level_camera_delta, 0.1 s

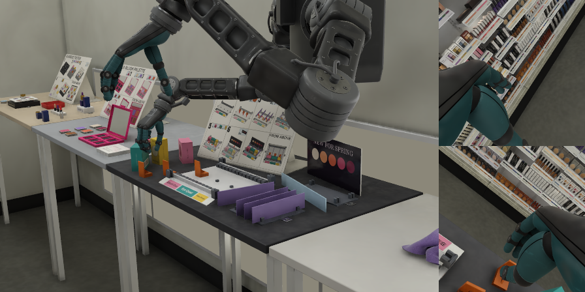R -251 512 1983, -2 100 -2, -77 -3 -64, 21, tips 15 29 124, 23 64 126, 6 65 125, -10 40 66. L -166 184 1166, 0 100 0, 100 0 9, 96, tips 15 12 123, 21 -106 124, 4 -106 125, -12 -107 122. Base. Camera 617, -1 25 97, 100 4 0

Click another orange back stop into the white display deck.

R466509510501499498500t500500500i501500500m500500500r500500499 L500500500500500500500 B500500500
